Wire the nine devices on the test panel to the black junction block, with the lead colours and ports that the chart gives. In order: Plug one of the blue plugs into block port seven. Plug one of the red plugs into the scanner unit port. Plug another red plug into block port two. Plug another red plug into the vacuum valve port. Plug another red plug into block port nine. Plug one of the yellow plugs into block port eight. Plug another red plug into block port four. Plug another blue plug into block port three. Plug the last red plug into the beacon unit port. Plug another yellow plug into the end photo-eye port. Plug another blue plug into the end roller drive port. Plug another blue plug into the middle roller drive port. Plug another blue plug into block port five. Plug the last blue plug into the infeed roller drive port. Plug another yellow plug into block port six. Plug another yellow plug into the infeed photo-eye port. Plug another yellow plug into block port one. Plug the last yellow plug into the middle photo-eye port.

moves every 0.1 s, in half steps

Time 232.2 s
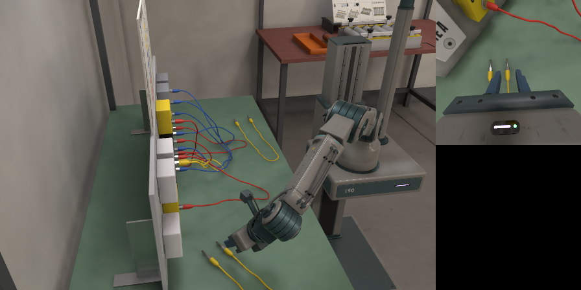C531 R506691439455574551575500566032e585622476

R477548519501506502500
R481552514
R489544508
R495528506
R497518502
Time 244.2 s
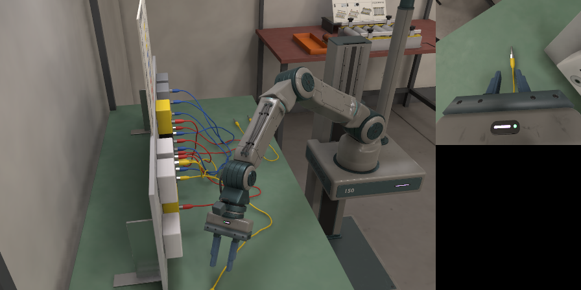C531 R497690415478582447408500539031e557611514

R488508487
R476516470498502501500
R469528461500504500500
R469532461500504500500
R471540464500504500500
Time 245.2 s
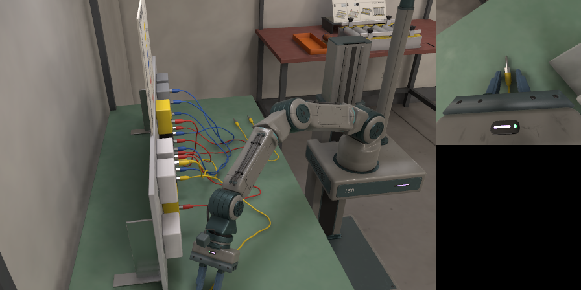C531 R487704404476582448409500542031e553630502

R500506500
hold
hold
R500504500502500499468
hold
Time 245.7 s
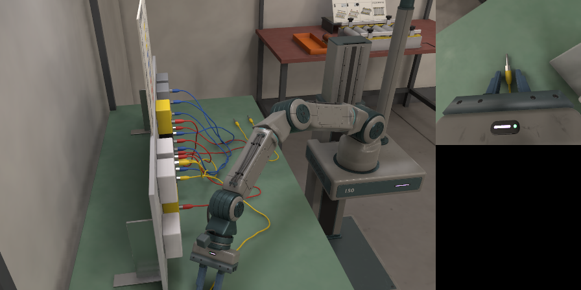C531 R487704404475582448409500542020e553630501

R502504499500500500500
hold
hold
hold
R511480505500512497500
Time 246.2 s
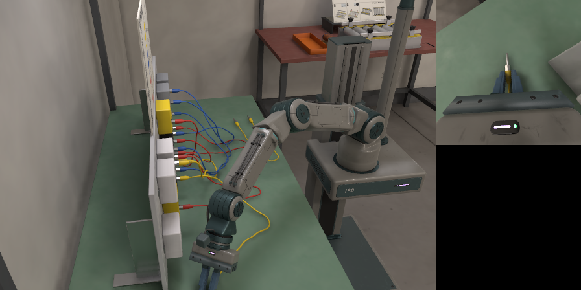C531 R487704404475582448409499542013e553630502

R521454512500528497500
R533428528500548500500
R535422549502562499500
R525428566502572499500e604402480
R508440583502576499500
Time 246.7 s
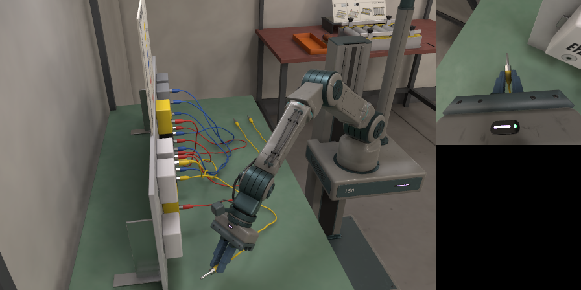C531 R494688413456582463436501577013e572607498

R485458595502576499500
R470472598503570498500
R460494578503554498500
R459508549502536499500
R472512523
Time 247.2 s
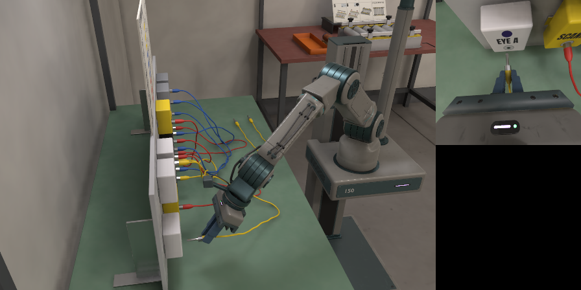C531 R487683434445583492486500599013e581602494

hold
R500500500
hold
R502500499
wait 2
R502500499
hold
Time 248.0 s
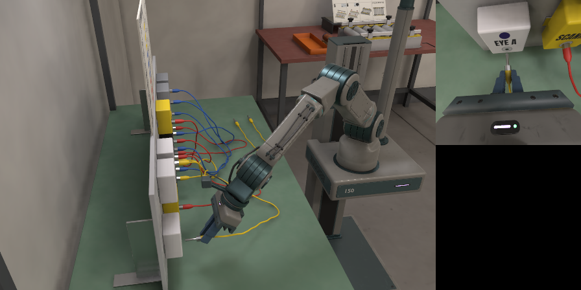C531 R486683434444583492486500599013e581603494

hold
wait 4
R497498500500502500500
R493498500
R487498499502500499500
R480498500
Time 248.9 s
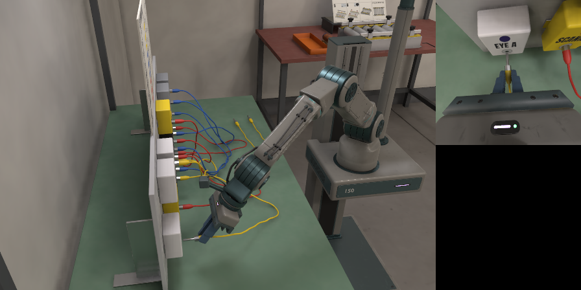C531 R485683434445583493487500599013e580604493

R476498498
R475500496
R472500495
R468500496
R465500496498500501500
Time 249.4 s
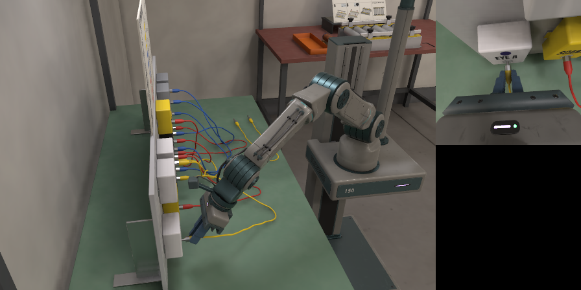C531 R479683433446584494487499599013e575608493

R465500496498500501500
R469500498
R480500500
hold
hold
R491500501
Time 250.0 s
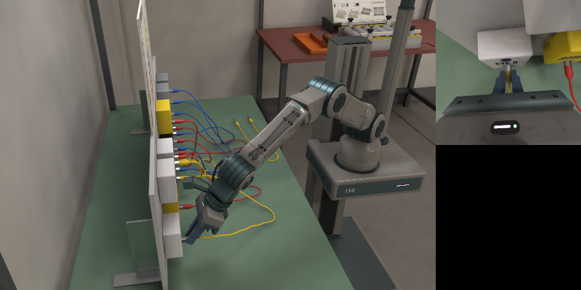C531 R477683433446584494487499599013e573611493

R500502503
R502502503
hold
R502500503
R502500503
R500500500500500500500 B500500500
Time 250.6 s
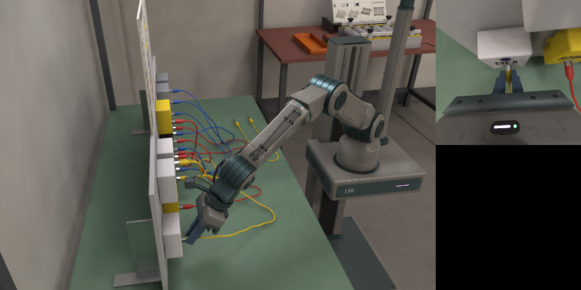C531 R477683433445583492487500599013e574609493

hold
hold
hold
R500500503500500500519
R500500500
hold
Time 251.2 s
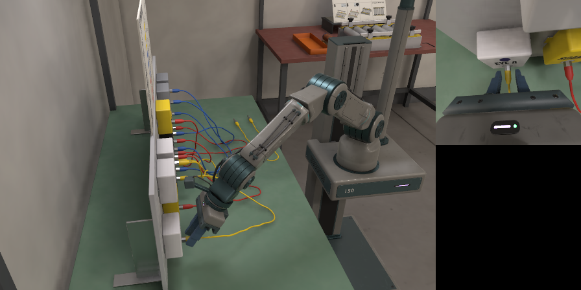C531 R477683433445583492486500599032e574609493

R500500500
R501498502
R517484507500502500500
R541464510503504500500
R564440520503508500500
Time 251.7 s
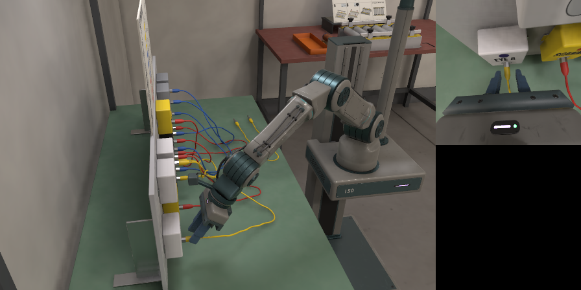C531 R481679434445583494488500599032e577605494

R578426533500510500500
R581424555500516500500
R581430572500520500500
R575442587502524499500
R565452601502526499500
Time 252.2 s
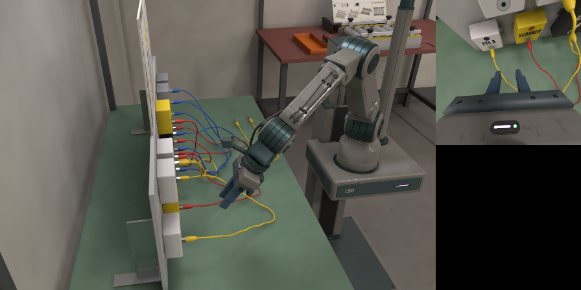C531 R501661449444583502503500600032e597586505

R555466613502530499500
R548474621502532499500
R541484626502532499500
R535490627500532500500
R531496628500530500500
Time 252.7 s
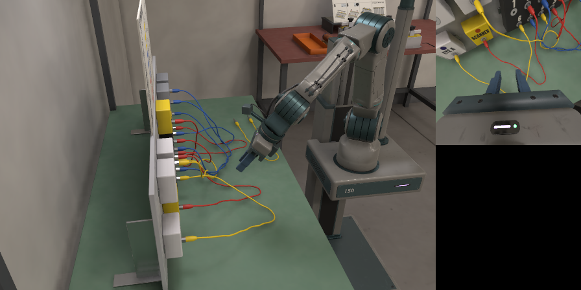C531 R513655476446583515527500596032e610574522

R528500631502530499500
R526504632502530499500
R523508631502530499500
R522510630502530499500
R519512629503530500500
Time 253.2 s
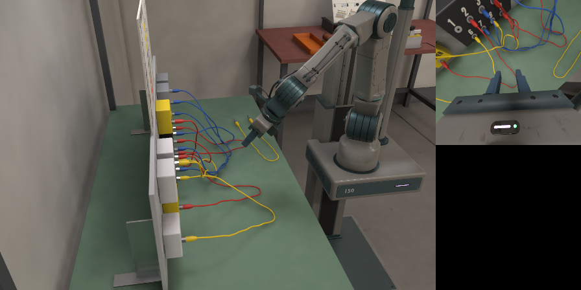C531 R521656511452583529551500586032e617570539

R518514628501528502500
R518516628500528500500
R518518628500528500500
R517518626502526499500
R517520626502524499500
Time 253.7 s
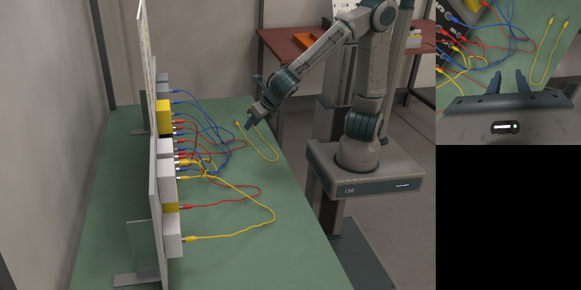C531 R526660548462583541573500568032e622569551

R517522626500524500500
R516524624501526502500
R516524624503526500500
R515528623502524499500
R515530623500522500500
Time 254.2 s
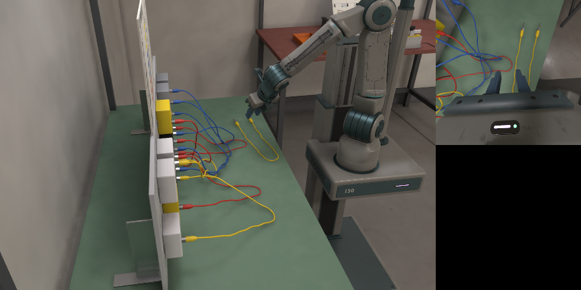C531 R531666578471582549586500552032e621569553

R516532622501522502500
R515532620501522502500
R512536619501522502500e423512469
R512542619501522502500e408520478
R511550615502520499500e397528491
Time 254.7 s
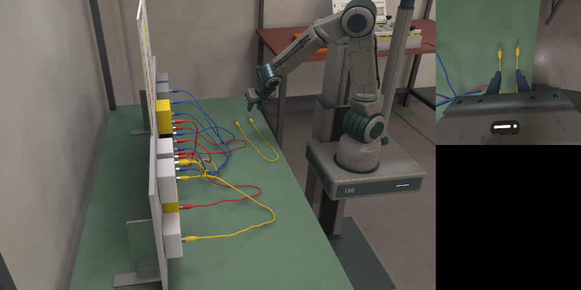C531 R536676614482582554595500532032e604571546

R510556606502518499500
R505556583501514502500
R501552553501508502500
R500534524
hold
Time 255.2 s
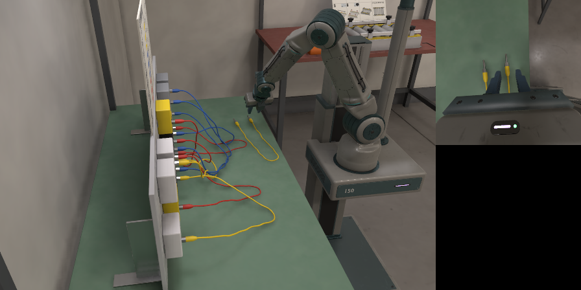C531 R538689632488582556598500521032e583580549

hold
hold
hold
hold
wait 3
R493516515
